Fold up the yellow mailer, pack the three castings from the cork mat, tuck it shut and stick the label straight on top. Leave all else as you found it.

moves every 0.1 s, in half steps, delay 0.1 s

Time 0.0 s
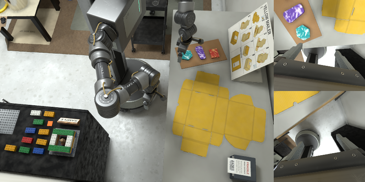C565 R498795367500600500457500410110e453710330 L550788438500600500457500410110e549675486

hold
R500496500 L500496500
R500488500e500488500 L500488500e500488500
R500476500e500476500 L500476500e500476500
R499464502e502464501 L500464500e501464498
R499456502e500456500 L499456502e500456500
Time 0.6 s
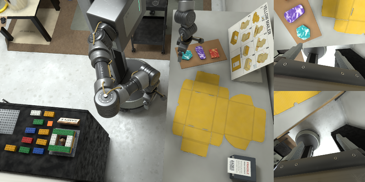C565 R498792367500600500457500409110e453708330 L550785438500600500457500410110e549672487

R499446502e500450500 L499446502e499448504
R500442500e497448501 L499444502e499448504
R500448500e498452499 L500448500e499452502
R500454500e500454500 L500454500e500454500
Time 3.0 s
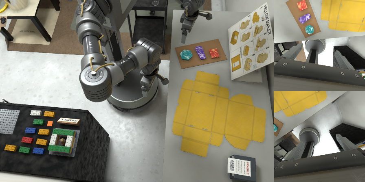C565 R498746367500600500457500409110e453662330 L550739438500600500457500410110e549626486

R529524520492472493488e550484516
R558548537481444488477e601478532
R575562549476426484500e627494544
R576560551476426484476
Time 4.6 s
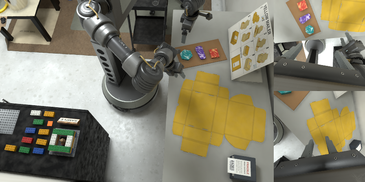C565 R543784397550586489577451460040e496691350 L550739438500600500457500410110e549626487

hold
R500500500
hold
hold
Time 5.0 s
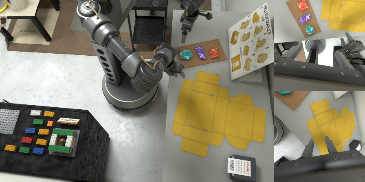C565 R542784397550586490577450460040e495691349 L550739438500600500457500410110e549626487

B500500498
B499500494
B498500486
B497500478
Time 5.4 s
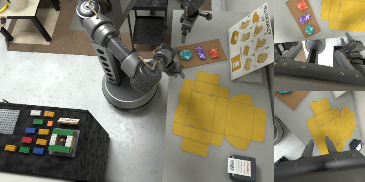C565 R541784396550586489576450459040e492692349 L549739437500600500456500410110e549626485

R497498497 B497500471
L497500497 B496500464
L497500497 B495500458
B494500450
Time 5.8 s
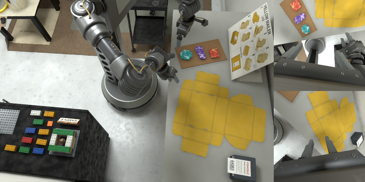C565 R529784387549586484572450451040e476691345 L542739427500600500447500415110e547626476

B494500445
B493500439
R498500499 B492501433
L498498499 B491501429
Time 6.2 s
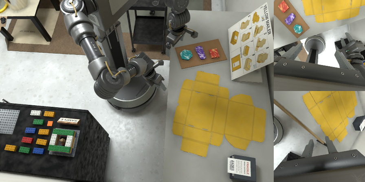C565 R512784377546586477564450442040e457691344 L530739415500600500435500424110e542626464

B491501425
R497498501 B491501423
L499500502 B490501418
B490501416
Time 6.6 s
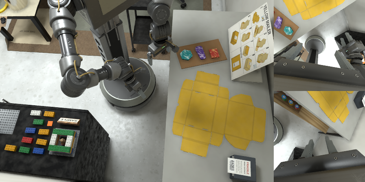C565 R483784368540586468550450429040e423691347 L508739401500600500420500440110e532626447

R499500502 B489501412
R497500501 B489501411
B489501410
B490501411
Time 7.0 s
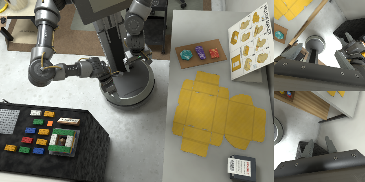C565 R448784365530586459531450419040e385692360 L481739391500600500408500461110e515626430

B490501411
B490501414
B490501416
B490501418
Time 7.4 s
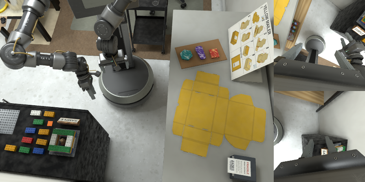C565 R413784371519586453509450414040e350692382 L451739388500600500401500486110e495626416

B490501421
B491501425
B492501428
B492501433
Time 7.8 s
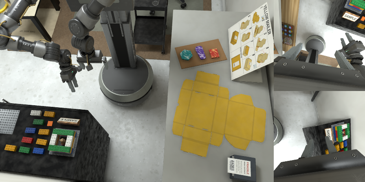C565 R384784384508586449490450414040e325692409 L426739392500600500400500508110e474626410

R503500499 B493501439
B493501445
B494501451
B495500457
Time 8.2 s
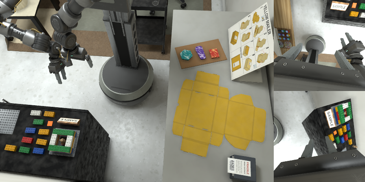C565 R365784398499586449475450417040e310692434 L407739399500600500403500525110e456626408

R503498499 L503500499 B496500464
B497500471
B497500477
R503500499 L503500499 B499500485
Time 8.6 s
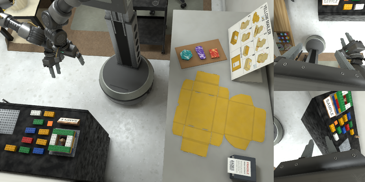C565 R355783408494586449467450420040e304691450 L396739404500600500406500535110e446626408

L504500499 B499500493
R503500499 B502500501
L503500499 B506500510
B512501520
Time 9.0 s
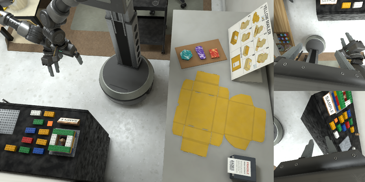C565 R354783408494586449466450420040e303692451 L396739404500600500407500536110e444626407

B517501530
R502502494 L502502492 B522501538
B528501546
B532502554
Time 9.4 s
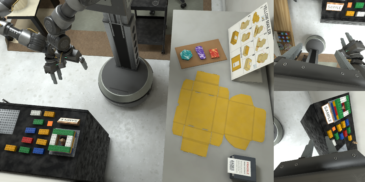C565 R361783394498586449473450417040e306692436 L403739393500600500404500527110e450626403

R503500499 B537502563
B539503569
B542503573
R503500499 L504500499 B545504579
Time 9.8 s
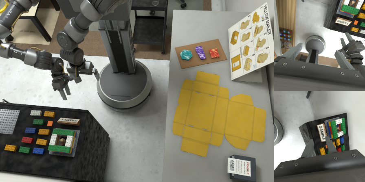C565 R380784366508586449489450414040e317692400 L421739374500600500400500508110e465626392

R504500499 B547504580
B549504584
B549504583
R502498501500498500500 B549504584
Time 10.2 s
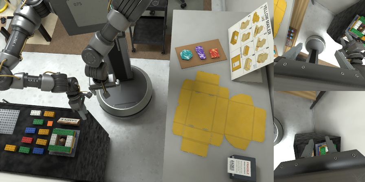C565 R411784337520586453510450414040e342692356 L450739354500600500401500485110e487626383

B547504583
B546504581
B544504577
B540503569
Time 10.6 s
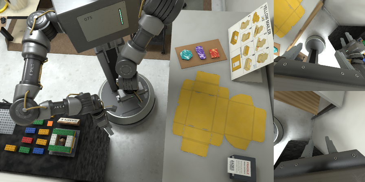C565 R449784317531586459531450419040e376692317 L482739342500600500408500461110e511626379

B537503565
R497498503 B534503559
L497498503 B529502550
B524502539
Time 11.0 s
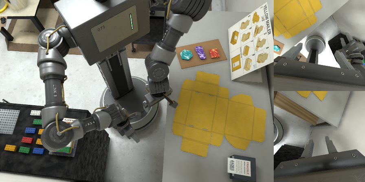C565 R481784307538586466546451426040e411692293 L508739339500600500417500445110e531626381

R495498503 L495498503 B519502531
B514501522
B508501512
R494498500500502500500 L494498500 B503501507
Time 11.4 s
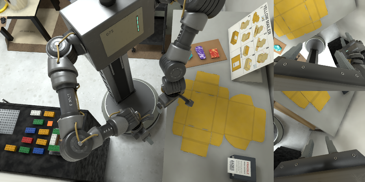C565 R495784305540586469552451430040e430692284 L520739338500600500421500438110e541626382

B500501511
B499501522
R503500503 B500501537
L508500502 B500501548
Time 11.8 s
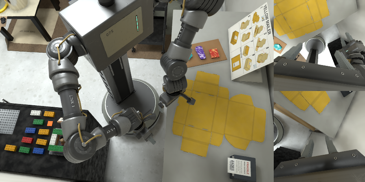C565 R499783306542586470554450432040e435691283 L522739341500600500424500435110e542626384

R508500502 L510502503 B500501558
B500501565
R501498503 B500501572
L497498503 B499501577
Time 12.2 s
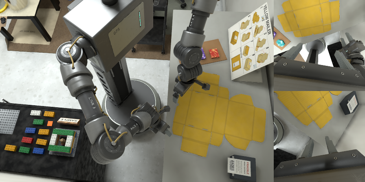C565 R521784316546586478565451442040e459691282 L538739354500600500436500423110e549626399

B499501580
B499501581
B499501579
B499501575
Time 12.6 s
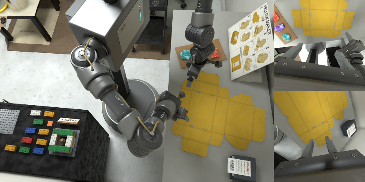C565 R545784335550586489576451458040e492691288 L553739376500600500455500410110e553626422

B499501568
B499501562
B499502552
B499502540
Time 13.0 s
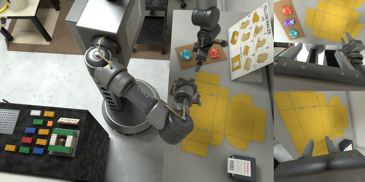C565 R561784355551586498583451474040e519691299 L561739397500600500473500404110e552626443

R499500497 L499500497 B499502527
L499500496 B499502514
R495500494
Re501494498
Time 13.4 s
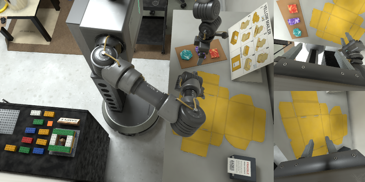C565 R565784363551586502584451479040e530692305 L563739404500600500480500402110e551626451

L499500497
hold
hold
hold
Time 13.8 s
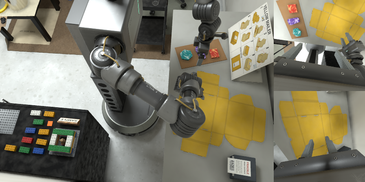C565 R565784362551586502584451479040e530691305 L562739404500600500480500402110e551626451

hold
hold
R503498484500500500497 L509510497488472505492e538528539 B500500500
R509494471 L523518495477446507485e564548570
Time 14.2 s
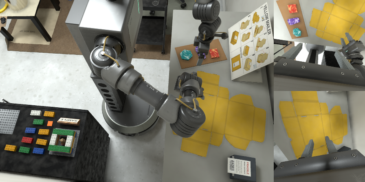C565 R565784362551586502584451479040e530691305 L562739404500600500481500402110e551626451

R514494462498502499497 L535526496471430512500
R515494465498502499495 L537524495471428512493
R512496462 L533524494472428514500
R511494459501502498500 L528522490472430516493
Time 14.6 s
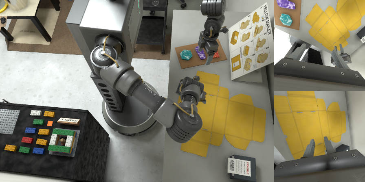C565 R567783355551586500584450479032e526689300 L569744403497598480529481406088e563636465

R509496459499502497500 L528524492475430519500
R510498461498502499495 L528524492476432522493
R512500462497502501500 L531526495476432522500e525558554
R514500462 L532526498478432522494e520556550
